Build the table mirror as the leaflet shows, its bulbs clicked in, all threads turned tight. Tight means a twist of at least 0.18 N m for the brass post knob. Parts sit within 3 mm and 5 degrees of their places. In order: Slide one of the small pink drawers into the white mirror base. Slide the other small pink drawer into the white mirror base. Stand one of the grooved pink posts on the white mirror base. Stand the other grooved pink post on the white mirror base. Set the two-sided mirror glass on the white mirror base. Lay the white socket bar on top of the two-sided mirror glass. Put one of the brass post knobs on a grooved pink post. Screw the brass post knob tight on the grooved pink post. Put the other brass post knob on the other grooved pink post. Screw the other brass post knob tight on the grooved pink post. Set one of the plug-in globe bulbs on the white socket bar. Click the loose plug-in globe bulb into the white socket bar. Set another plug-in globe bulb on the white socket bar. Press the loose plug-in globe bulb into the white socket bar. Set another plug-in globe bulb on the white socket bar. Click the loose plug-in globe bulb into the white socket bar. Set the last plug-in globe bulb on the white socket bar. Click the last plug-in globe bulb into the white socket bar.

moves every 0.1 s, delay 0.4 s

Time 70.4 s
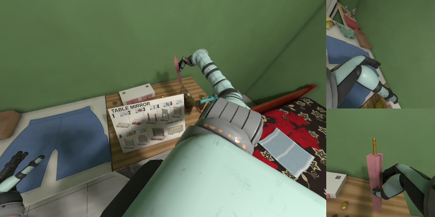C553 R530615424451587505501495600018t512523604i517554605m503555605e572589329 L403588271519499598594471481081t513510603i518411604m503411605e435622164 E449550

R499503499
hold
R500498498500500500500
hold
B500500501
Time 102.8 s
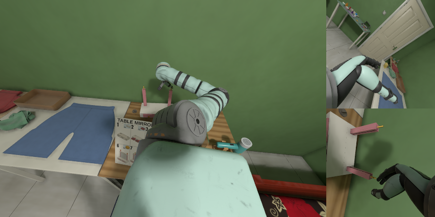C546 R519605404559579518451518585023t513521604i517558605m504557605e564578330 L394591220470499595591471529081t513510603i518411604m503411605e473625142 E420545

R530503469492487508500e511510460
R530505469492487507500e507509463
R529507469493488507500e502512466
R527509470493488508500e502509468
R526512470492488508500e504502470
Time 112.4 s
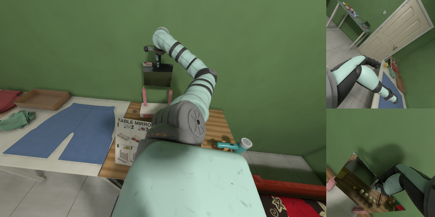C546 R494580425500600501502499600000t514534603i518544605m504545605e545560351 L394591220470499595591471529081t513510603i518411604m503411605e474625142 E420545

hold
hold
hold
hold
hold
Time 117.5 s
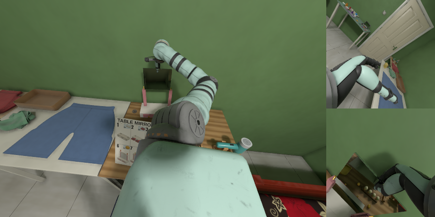C546 R494587424500599510494490599000t514534603i518544605m503544604e549566348 L394591220470499595591471529081t513510603i518411604m503411605e474625142 E420545

hold
hold
hold
hold
Rt504535477i497472481
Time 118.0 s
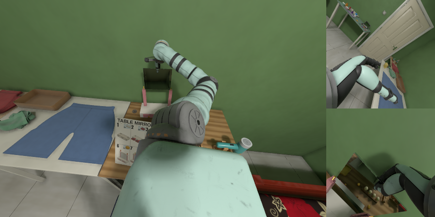C546 R494587424499599511496488599000t514534603i518544605m503544604e549567348 L394591220470499595591471529081t513510603i518411604m503411605e474625142 E420545

R499497498501500500500
R499498498
hold
R500497499500500501500
R500498499
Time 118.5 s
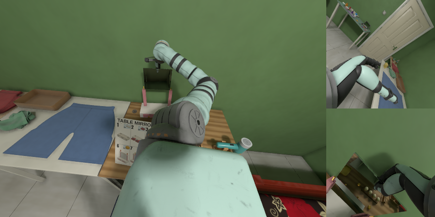C546 R494587424499599512496488599000t514533603i518544605m503544604e549567348 L394591220470499595591471529081t513510603i518411604m503411605e474625142 E420545

R500501498
R500502498
R500502498
R500502498
R500502499
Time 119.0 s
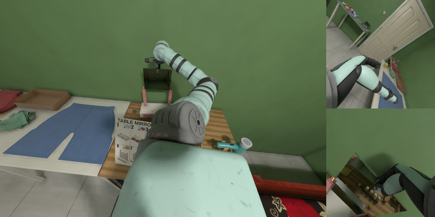C546 R494588424498599512496488599000t514533603i518544605m503544604e549568347 L394591220470499595591471529081t513510603i518411604m503411605e474625142 E420545

R500501499
hold
hold
hold
R500506498
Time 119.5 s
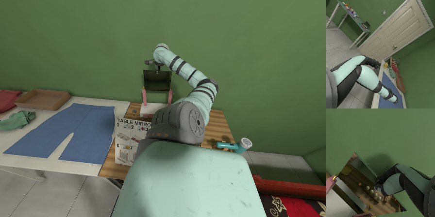C546 R494591424498599512496488599000t514533603i518544605m503544604e550569347 L394591220470499595591471529081t513510603i518411604m503411605e474625142 E420545

R500516498
R500520498
R499520499
R500521499
R500522498500500499500
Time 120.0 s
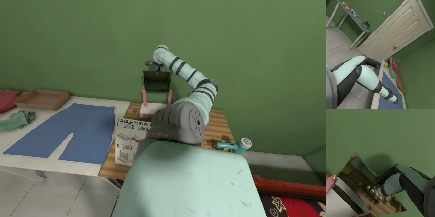C546 R494594424498599512496488599000t514533603i518544605m503544604e550571346 L394591220470499595591471529081t513510603i518411604m503411605e474625142 E420545

R500524498
R500524498
R500524498
R500524499
R500524499
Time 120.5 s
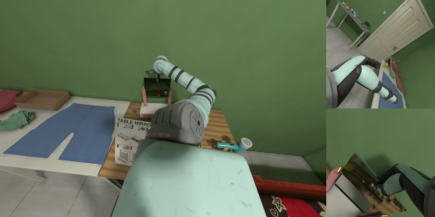C546 R494608424499599512496488599000t514533603i518544605m503544604e549577344 L394591220470499595591471529081t513510603i518411604m503411605e474625142 E420545

R500523498
R500519498
R500515498
R500510499
R500505499
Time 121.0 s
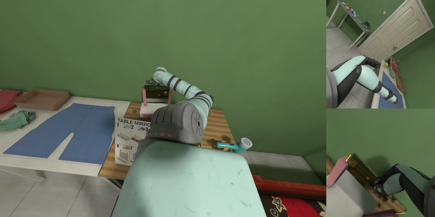C546 R494623424499599512496488599000t514533603i518544605m503544604e548585342 L394591220470499595591471529081t513510603i518411604m503411605e474625142 E420545

hold
hold
R500498498t502528485i498477487m502488493
Rt500510497i499492497m501496498
R500498499t500499500i500501500m500501500
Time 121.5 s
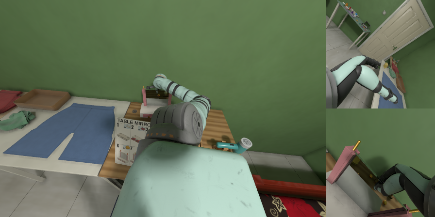C546 R494631424499599512496488599000t514533603i518544605m503544604e547588341 L394591220470499595591471529081t513510603i518411604m503411605e474625142 E420545

Ri500501500
Rt500499499i500502499m500502499
Rt500499499i500502499m500502499
Rt500495500i500506500m500506500
Rt500489501i500511501m500510501
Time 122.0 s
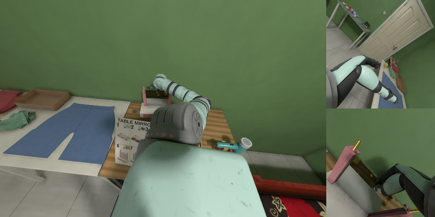C546 R494631424499599512496488599002t513531604i518546606m502546605e547588341 L394591220470499595591471529081t513510603i518411604m503411605e474625142 E420545

Rt500492501i500509501m501509501
Ri500505500
hold
hold
hold
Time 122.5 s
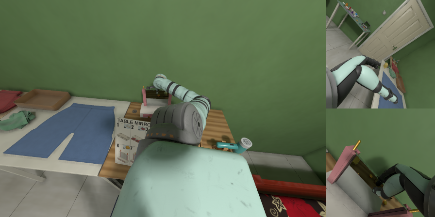C546 R494631424499599512496488599020t513523604i518556606m503555605e547588341 L394591220470499595591471529081t513510603i518411604m503411605e474625142 E420545

hold
R500496499
R500486497
R501475496
R501465496
R500458496e507479506
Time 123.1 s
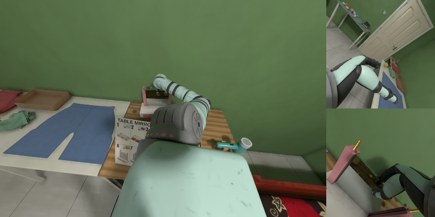C546 R494631424499599512496488599023t513521604i518557605m503557605e547588341 L394591220470499595591471529081t513510603i518411604m503411605e474625142 E420545

R499453497
R499450499
R500452499
R500458499
R500473499
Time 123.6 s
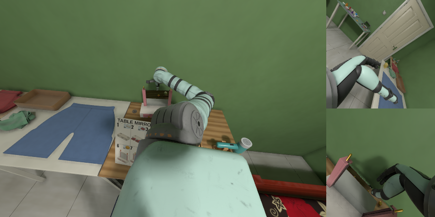C546 R494614423499599512496488599023t513521604i518557605m503557605e550578344 L394591220470499595591471529081t513510603i518411604m503411605e474625142 E420545

R500488499
hold
hold
R499498499
hold
